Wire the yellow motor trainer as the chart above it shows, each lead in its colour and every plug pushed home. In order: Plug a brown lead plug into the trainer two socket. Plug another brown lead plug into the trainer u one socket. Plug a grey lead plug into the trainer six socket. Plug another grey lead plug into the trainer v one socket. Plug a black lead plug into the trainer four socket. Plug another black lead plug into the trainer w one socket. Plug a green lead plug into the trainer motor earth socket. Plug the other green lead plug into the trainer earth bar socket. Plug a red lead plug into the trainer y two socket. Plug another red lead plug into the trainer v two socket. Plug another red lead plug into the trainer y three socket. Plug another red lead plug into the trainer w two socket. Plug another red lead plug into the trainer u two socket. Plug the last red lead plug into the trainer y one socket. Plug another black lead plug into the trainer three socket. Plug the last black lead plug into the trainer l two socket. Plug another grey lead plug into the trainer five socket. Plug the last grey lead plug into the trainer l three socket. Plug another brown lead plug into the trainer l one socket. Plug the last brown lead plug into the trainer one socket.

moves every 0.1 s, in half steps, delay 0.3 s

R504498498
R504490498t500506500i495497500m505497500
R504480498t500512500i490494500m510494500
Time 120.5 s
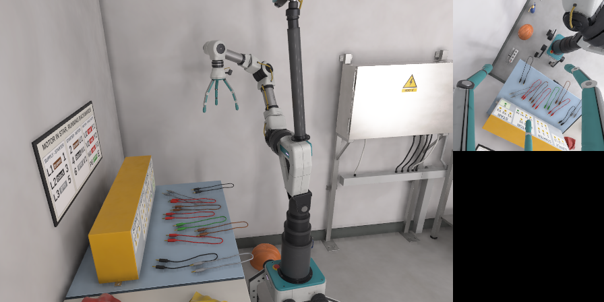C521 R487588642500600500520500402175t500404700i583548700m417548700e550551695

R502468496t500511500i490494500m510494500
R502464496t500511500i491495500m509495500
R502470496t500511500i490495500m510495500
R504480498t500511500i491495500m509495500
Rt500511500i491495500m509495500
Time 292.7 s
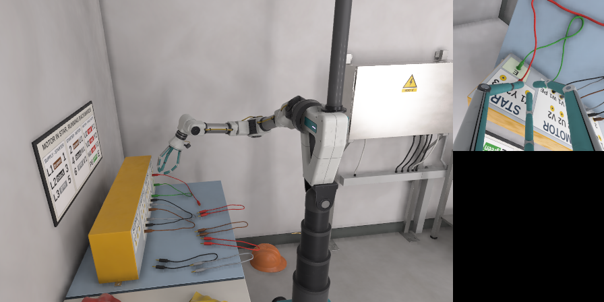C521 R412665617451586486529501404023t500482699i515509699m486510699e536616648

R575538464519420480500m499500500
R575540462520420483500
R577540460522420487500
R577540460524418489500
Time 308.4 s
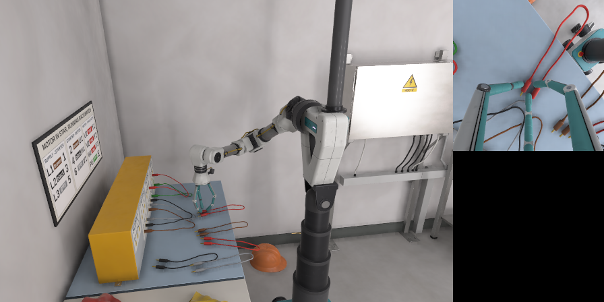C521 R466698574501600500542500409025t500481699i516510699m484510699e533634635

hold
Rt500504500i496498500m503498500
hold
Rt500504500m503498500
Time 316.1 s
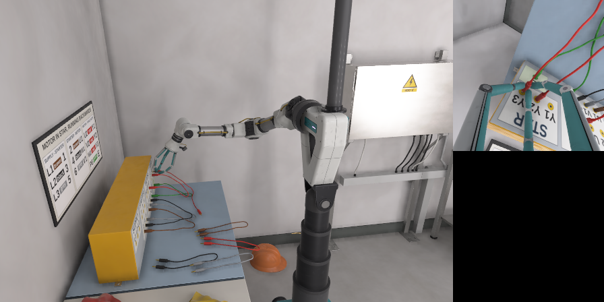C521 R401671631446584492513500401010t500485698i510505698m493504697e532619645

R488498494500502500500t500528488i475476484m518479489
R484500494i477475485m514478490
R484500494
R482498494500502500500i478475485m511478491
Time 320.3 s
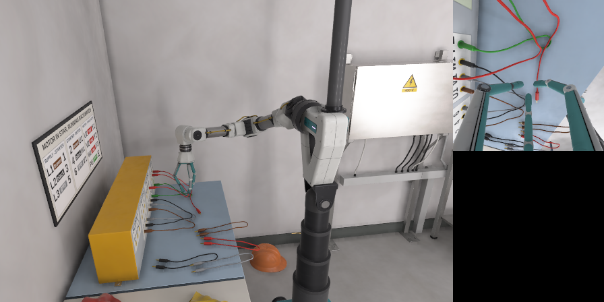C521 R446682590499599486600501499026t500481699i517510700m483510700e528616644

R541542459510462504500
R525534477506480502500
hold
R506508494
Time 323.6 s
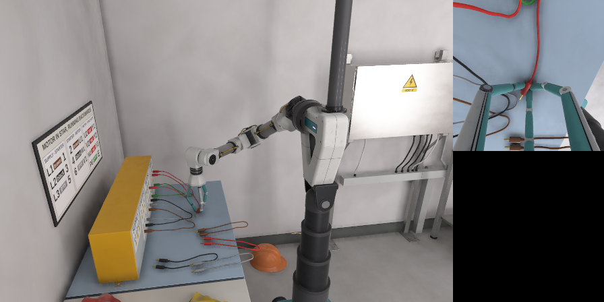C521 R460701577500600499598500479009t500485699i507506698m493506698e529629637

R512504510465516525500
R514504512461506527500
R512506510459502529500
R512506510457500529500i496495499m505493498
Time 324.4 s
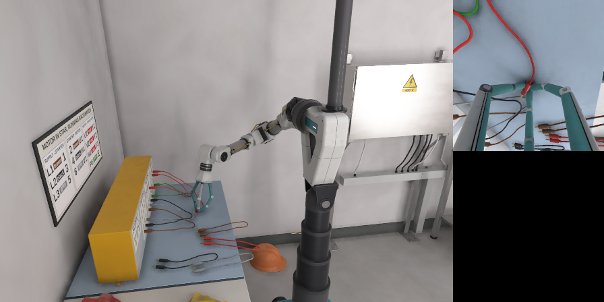C521 R460701577479594472580500439008t500485699i505506697m493506698e550625650

Ri498495498m504493497
hold
hold
Ri499494499
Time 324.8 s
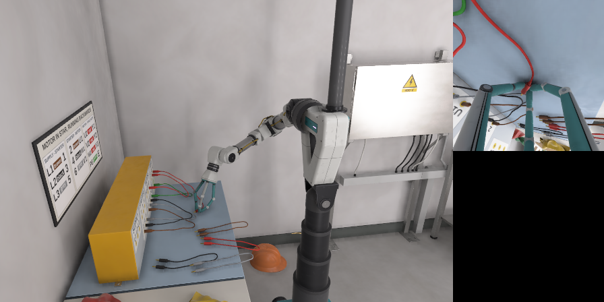C521 R460701577467584456580500439008t500485699i505506698m494506698e560618656

R506498502t500513496i494491497m508490496
R514494512t500514495i492490496m510489495
R521482523500502500500
R525460529502508500500
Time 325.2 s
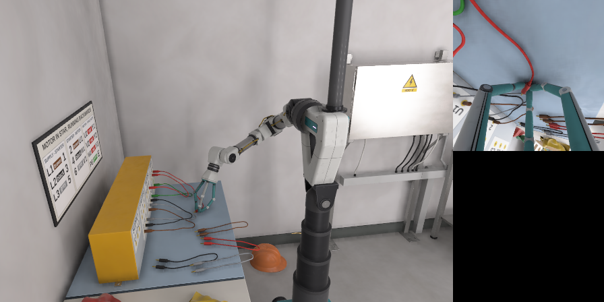C521 R460701577466583456580500439008t500485699i505506697m494506698e560618656

R525432525502516498500
R520404519502526498500i492490496m508489495
R508384506502532496500
R496374492502536496500e492418518
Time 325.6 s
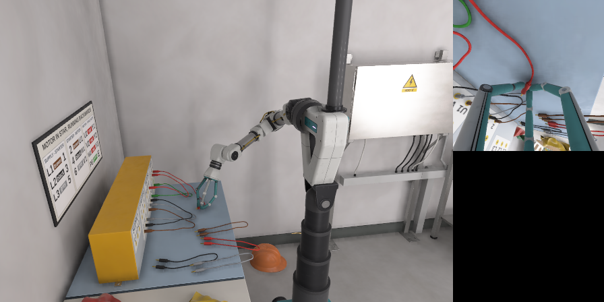C521 R463697581465583457578500437007t500485699i505505697m495505698e562612659

R477380479504538496500e488496500
R457402471502536496500e481588473
R437422464502534496500e459648447
R419446456502534496500e428662420
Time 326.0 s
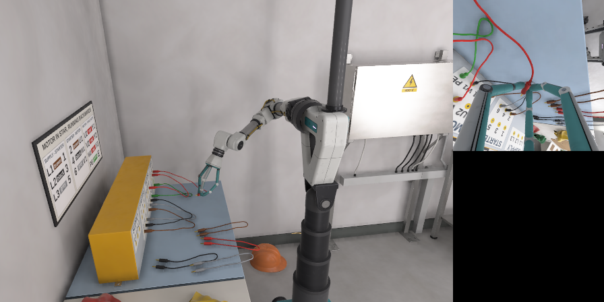C521 R463679583460585465565500424007t500485699i505505697m495505697e562596664

R403464448502536496500e396644401
R390480439504538496500i493489496m507488495
R384490435504540496500
R382494435504540496500
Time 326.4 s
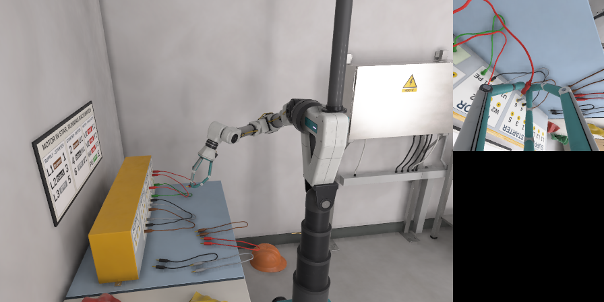C521 R452667579456586474549499413007t500485699i505505697m495505697e556615657

R386498437502540496500
R397506445502534498500
R413514456502526500500
R439520470502516500500
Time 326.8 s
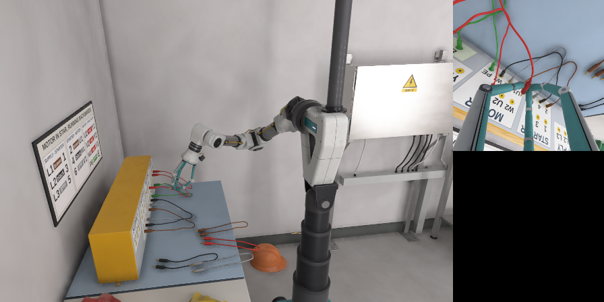C521 R433667570454588486528499404007t500484699i505504697m495504697e535632637

R460524483
R480518491
R492510496
Rt500515495i494490497m506489496
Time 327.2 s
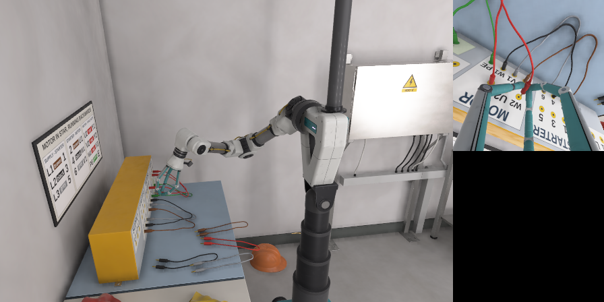C521 R418669564454589493514500401007t500484699i505504697m495504697e520636622

hold
hold
hold
hold
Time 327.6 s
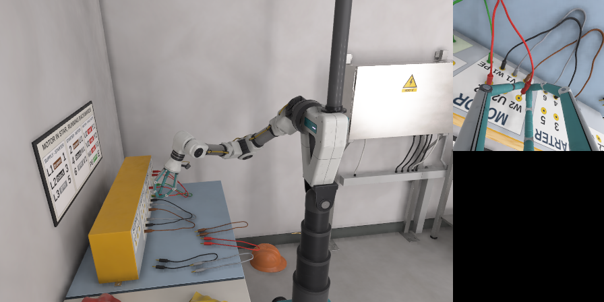C521 R416671563454588494514500401007t500484699i505504698m495504697e519637620

R492498496500504498500
R484498492500508496500
R478498487500510494500
R480498487500510494500
R486498490
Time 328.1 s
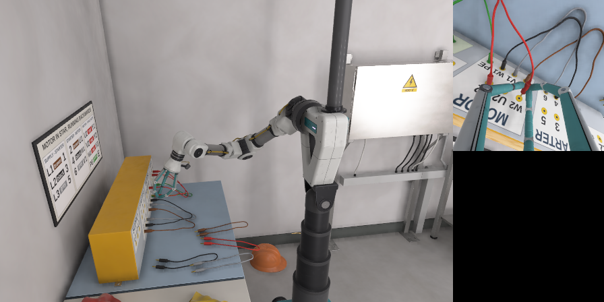C521 R416672564454589494513500401007t500484699i505504698m495504697e519637619

R490500494
R494502496t500516495i495489496m505489497
R494502498502500502500
R496500498500500512500
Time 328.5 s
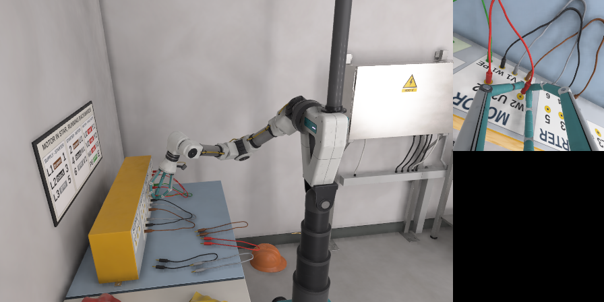C521 R412672562457590496508499400007t500484699i505504698m495504697e515636615

R498498498499500522500
R502496498497500534500
R504494498497500538500
R502492496497500526500
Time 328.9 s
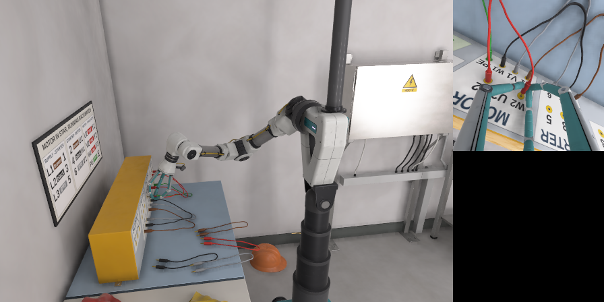C521 R411673562454589496508500400007t500484699i505504698m495504698e515637614

R498490496500500508500
Rt500516494i495490496m503488496
hold
hold
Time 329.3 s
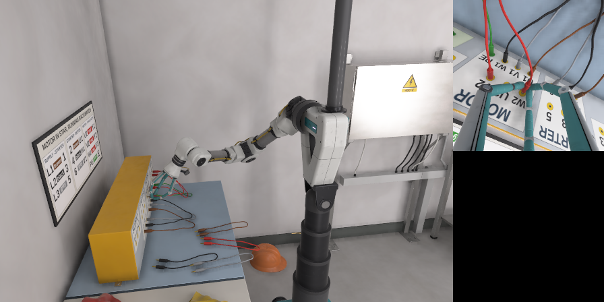C521 R410672562440580495508500400007t500484699i506504698m495504698e522641618

hold
Rt500522492i491488495m507486495
R498496498500500500500t500530487i480481488m517479488
R494496496t500532486i477479486m520477486
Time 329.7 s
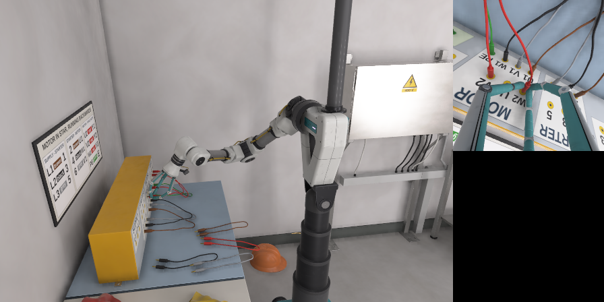C521 R410671562441581496507500400007t500484699i506504697m495504698e521640618

R488496496500502500500t500531487i477479486
R484496496t500529488
R484496496500504500500
R482496496
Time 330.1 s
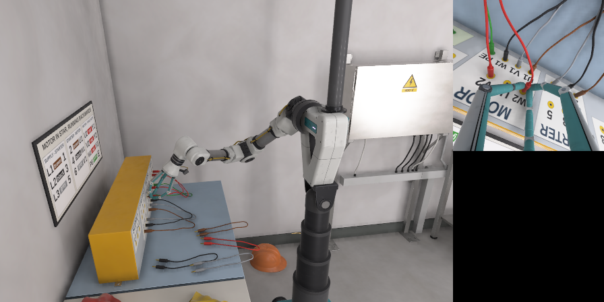C521 R409671562441581496507500400005t500485698i505504697m496505697e521640618

R482496496
R484496496500502502500
R484496496500502502500m516476487
hold
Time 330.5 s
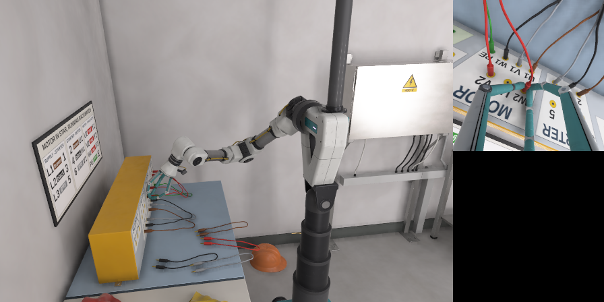C521 R407671561442581497506500400005t500485698i506504697m498504697e519640616

Rt500529489i470484483m525483484
hold
hold
hold
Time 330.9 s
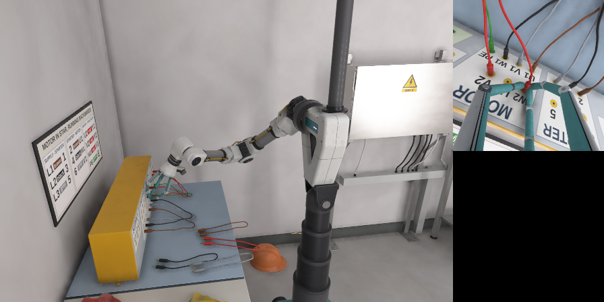C521 R407671561442581497504500400005t500484698i507503697m499504696e518640615

R494496496
R500496496t500521493i477487489m517486490
R502496498t500507498i492495497m506495497
R504496498t500499500i501500500m500501500
Rt500499500i501500500m499501500
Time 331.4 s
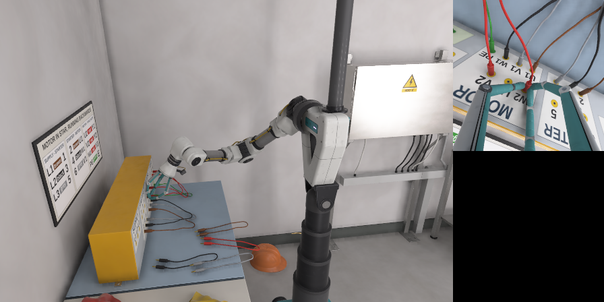C521 R406671561441581497504500400005t500485698i507504697m500505696e518640615

R506496498t500499500i501500500m499501500
R512490498t500498500i501501500m497501500
R518482498m497501500
R532468495500500498500
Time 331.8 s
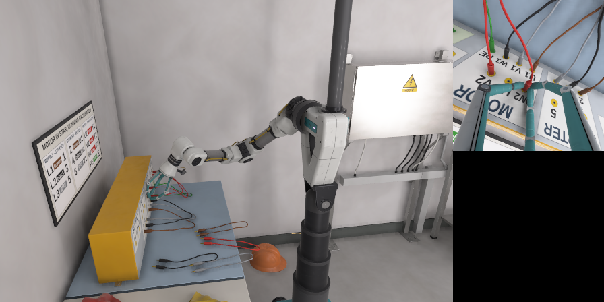C521 R406671561441581497505500400010t500483698i510505698m499506696e519640615

R548458489500500496500i503502500m496502501
R573462476500502488500i505503501m491503502
R593476460501504480500t500501501m490502502e496506486
R605500445503504472500t500500501i503502501m492501502e495516468
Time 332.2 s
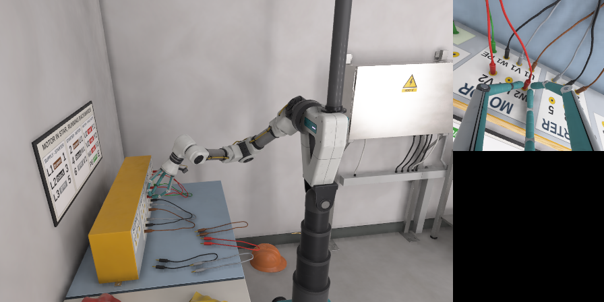C521 R409668561441581497505500400013t500481698i511506698m496507696e519640616

R608522433503504468500
R608536427503504466500
R606544425501504466500i501500500e493518460
R608546423501504466500m499500500e484498482
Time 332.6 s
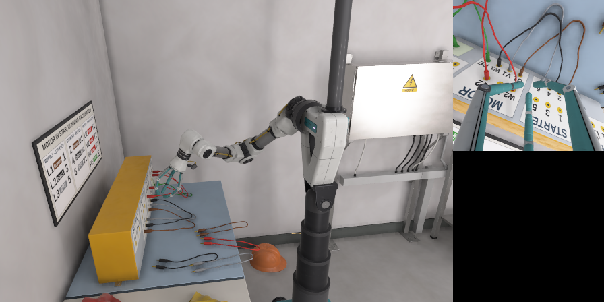C521 R425666555450587498503499400023t500481699i516509699m485509699e519641615

R606546425501506468500e474476499
R606548425501506468500e466464505
R606550427501506466500e464460505
R606550429499504466500e462458503
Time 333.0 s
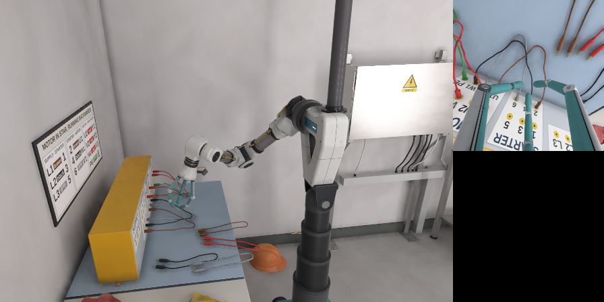C521 R443673542467594499500500400025t500481699i516509699m484509699e518644608

R602550431499504466500e460456499
R592550438499504470500e464458497
R577548446499504474500e468464495
R555544461498502482500e482480498
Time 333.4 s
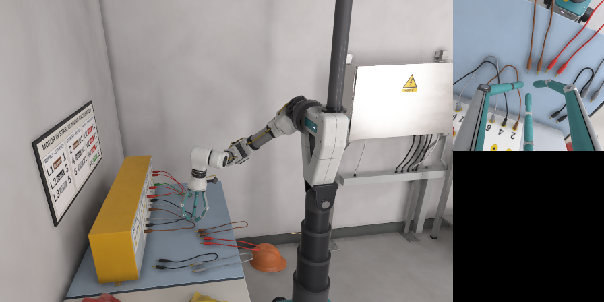C521 R461682530485599501497500400025t500481699i517509699m484509699e512638608

R535540475498502488500
R518528488
hold
hold
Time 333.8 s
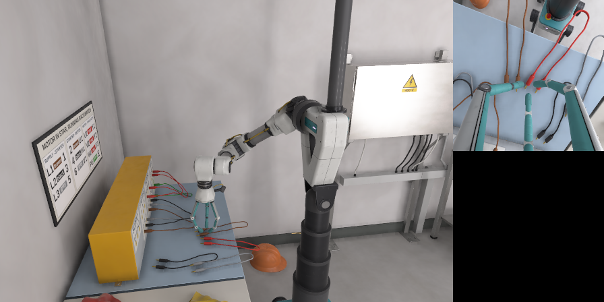C521 R473690522498600500495500400025t500481699i517509699m484509699e506632606

hold
R502498498
hold
R502504498
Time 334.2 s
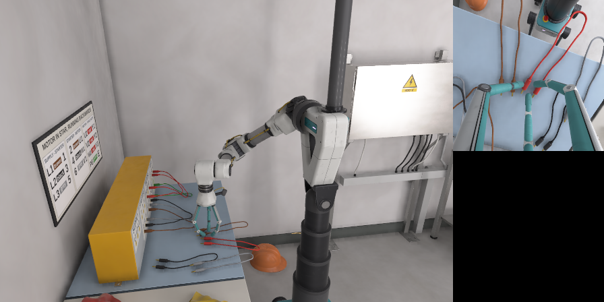C521 R475693521500600500495500400025t500481699i517509699m484509699e506633606

R500514498
R500526498500498500500
R500534498
R500534498
R500526498
R500518498
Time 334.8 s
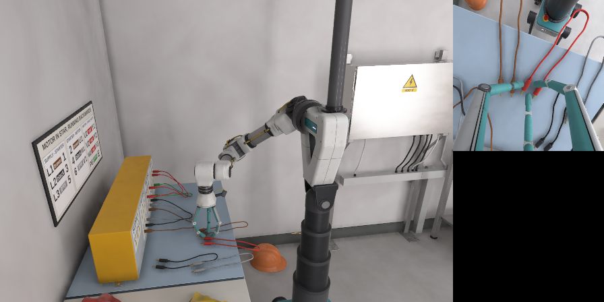C521 R475695521500600500495500400025t500481699i517509699m484509699e507634606

hold
hold
hold
Rt500504500i496498500m504498500
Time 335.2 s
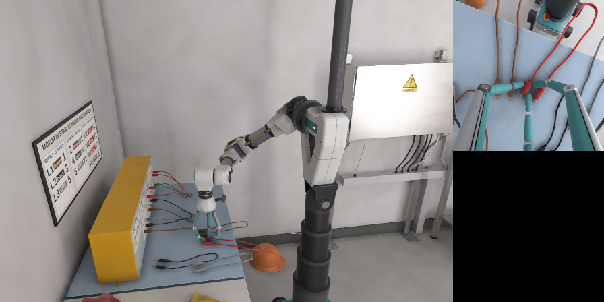C521 R474700521500600500496500400025t500481699i517509699m484509699e508635606

hold
Rt500504500
Rt500499500i496498500m504498500
Rt500499500i500500501
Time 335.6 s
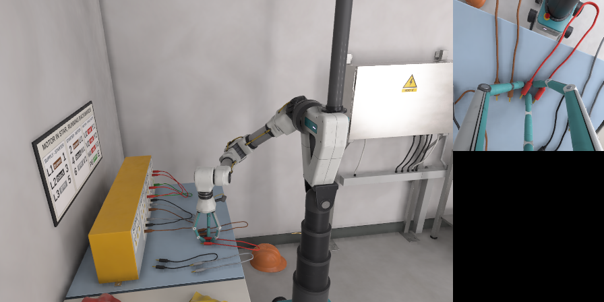C521 R474701521500600500496500400023t500482699i516509699m484509699e508635606

Ri501500500m504498500
Rt500504499i497498499m502498499
Rt500509497i491495497m506496497
Rt500510497i490494496m507495496
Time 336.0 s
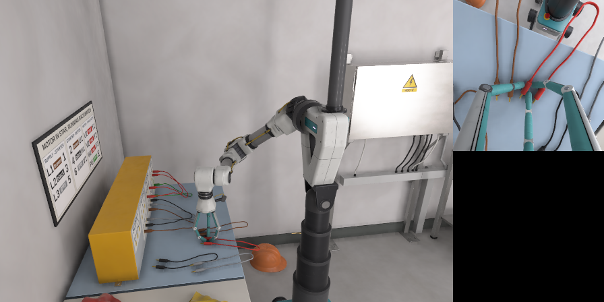C521 R474701521500600500496500400017t500483699i513507699m489507699e508635605

Ri493495497m507494497
R506500498500500508500t500507498i498495499m504494498
R510502498501500524500i500494499m502494499
R514502498501500540500i496495498m505495498
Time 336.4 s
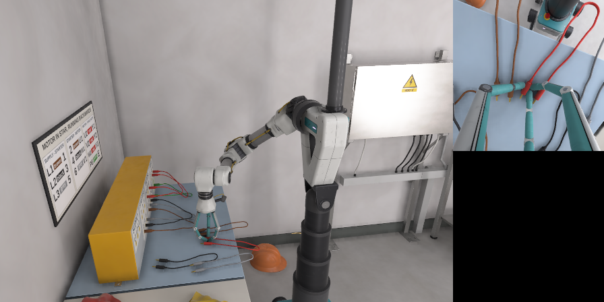C521 R474701521500600500496500400010t500485698i507506697m493506697e508635606

R516502498503500548500
R516504496503500550500
R516504496501500552500
R516506496501500552500
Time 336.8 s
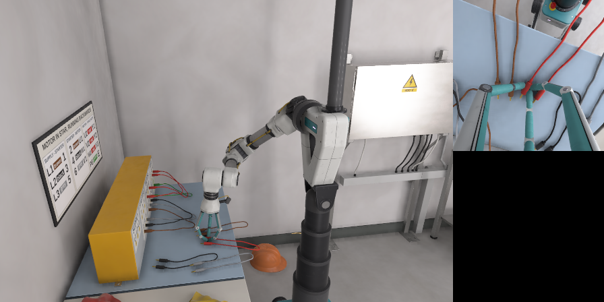C521 R474701521486599501496500400009t500485698i507506697m493507698e510636607

R516506498501500552500
R512506498501500544500
hold
hold
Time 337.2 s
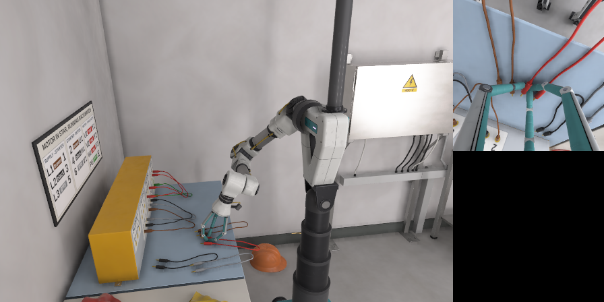C521 R475701521458591502495500400008t500485698i506506697m494506698e515641609

Ri499495500m504494498
R502500498
hold
R502498498t500510497i497494498m506493497
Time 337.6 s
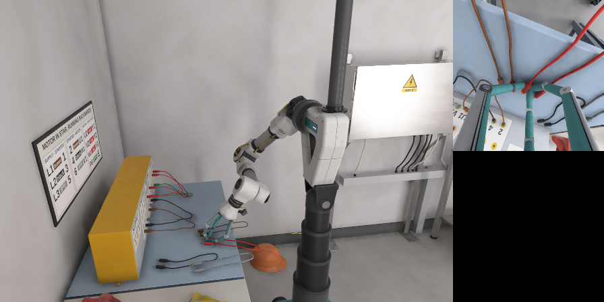C521 R475701521445583503495500400008t500485698i505506697m494506697e519644609

R498488500t500513496i493492496m510491495
R496474504i493491496
R490450510t500514496i492491496m510490495
R484428516500498500500e479466521
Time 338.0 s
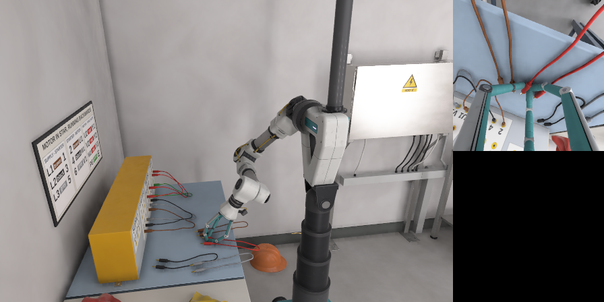C521 R475701521445583503495500400007t500485698i505506697m494506697e519644609

R477404521500496498500i492491496e471452529
R471386527500494496500
R461378537500492496500
R449382549500492496500
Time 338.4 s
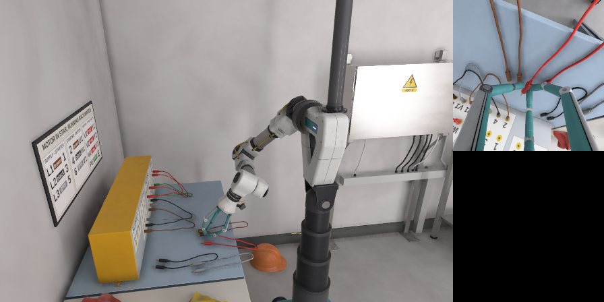C521 R473693523445583502496500400007t500485699i505506697m495505697e517642610

R432400564502492496500
R418422576502492496500
R408448586502492496500
R402470592500492496500i493490496m509490495
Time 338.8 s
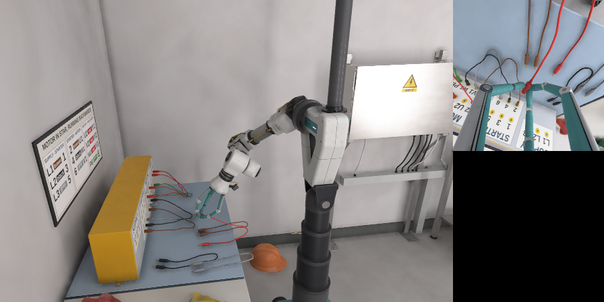C521 R466674529447585500500500400007t500485699i505506697m495505697e512632617

R398484595500492496500
R396492595500492498500
R396494595500492498500
R398496595500492498500e523450547
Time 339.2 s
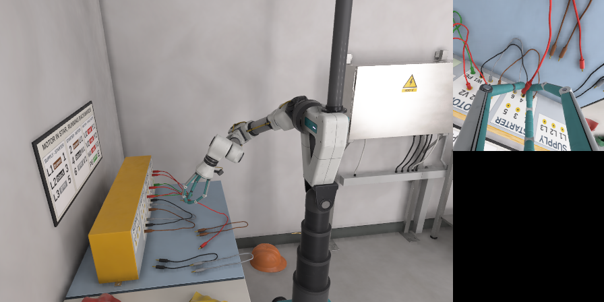C521 R451666544449586498505501400007t500485699i505505697m495505697e513620629

R398498595500492496500
R400500591500492496500
R410508580500494498500
R422514564500496500500i493490496m508489495
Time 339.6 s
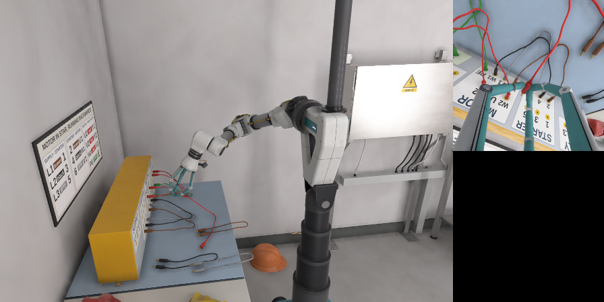C521 R433666560451587496510500400007t500485699i505505697m495505697e518612638

R445522539
R463524519
R482518506
hold
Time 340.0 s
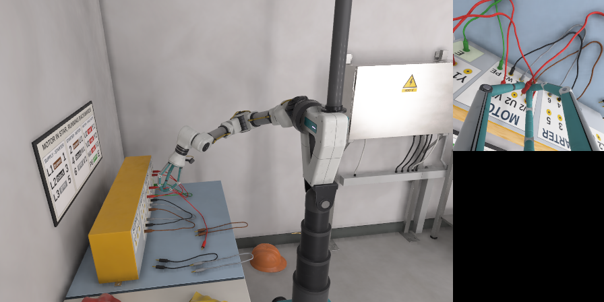C521 R419668573453588494513500401007t500485699i505505697m495505697e518607641

R500502500
hold
hold
hold
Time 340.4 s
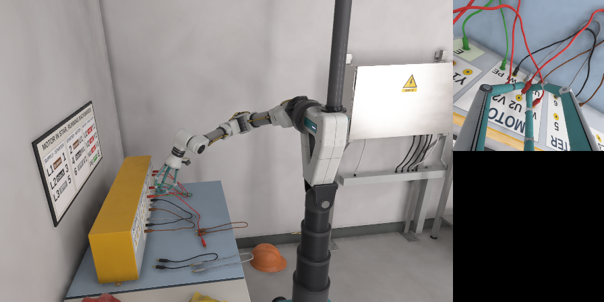C521 R415671574453588494513500401007t500485699i505505697m495505697e518608639

hold
R492498496500498498500
R482498494t500515495i494489497m507489496
R476498493500500498500
R478498491500500498500
R484500494
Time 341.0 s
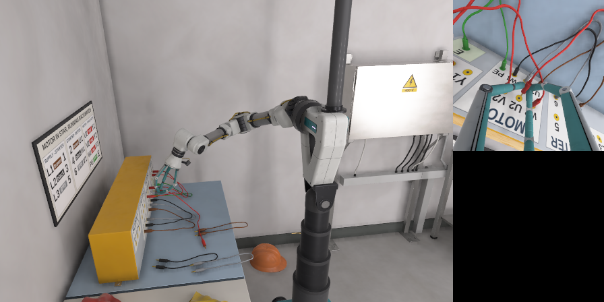C521 R415672574453588494513500401007t500485699i505505697m495505697e517609639

R490500496
R492502496
R494502496500500502500
R496500496500500510500
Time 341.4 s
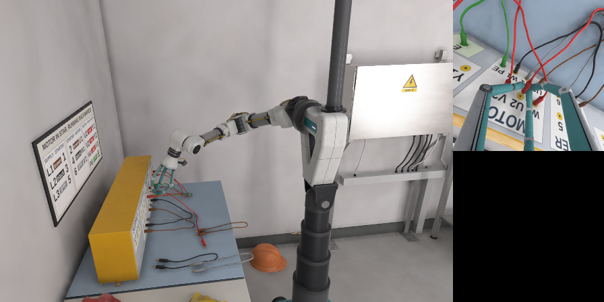C521 R411672574454589493514500401007t500485699i506505698m495505697e514609637

R498500496497500520500
R502496498497500530500
R504494496495500534500
R502492496497500522500i493490496m505489496
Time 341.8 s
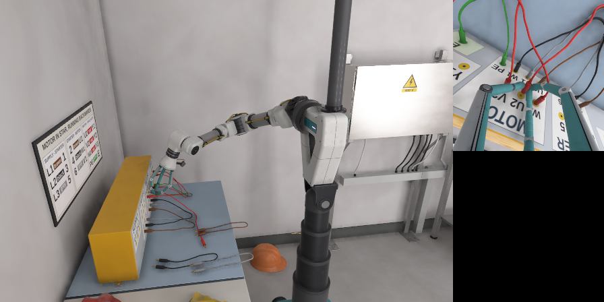C521 R409672573453588494514500401007t500485699i506505698m495505697e514610636

R498490494498500506500
hold
hold
hold
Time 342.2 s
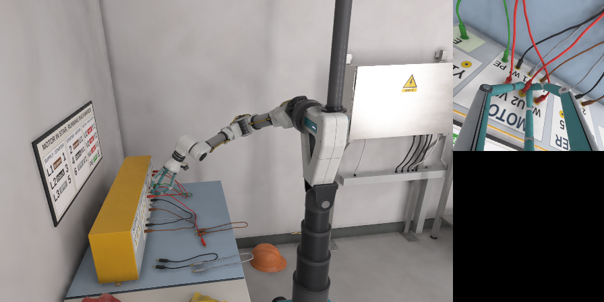C521 R409672573440580492513500401006t500485699i506505698m496505697e520612639

hold
R498494496
hold
Rt500523491i484483491m513483491
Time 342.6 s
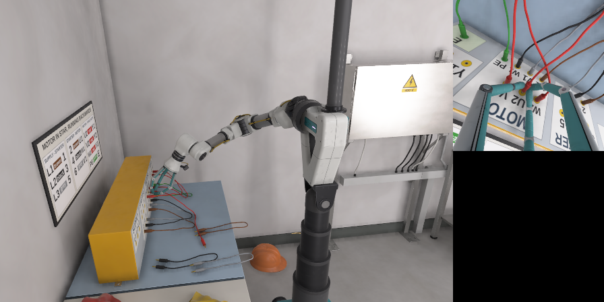C521 R408672573441581492513500401006t500485699i506505698m496504697e519612639

R496492496t500530487i476479485m521479486
R492492496t500531487m522478486
R488492496t500529488
R482492494500502500500
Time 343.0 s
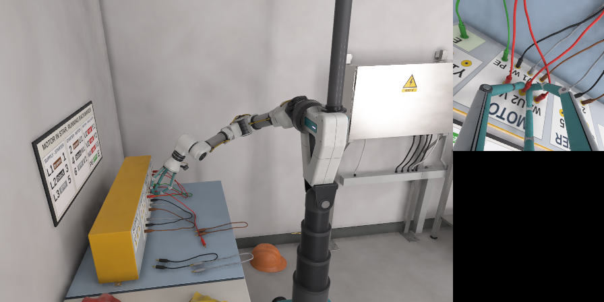C521 R408672573441581492513500401006t500485699i505504697m496504697e519612639

R478492493
R480494493
R480492493500502502500i476479485m519478487
R478494493
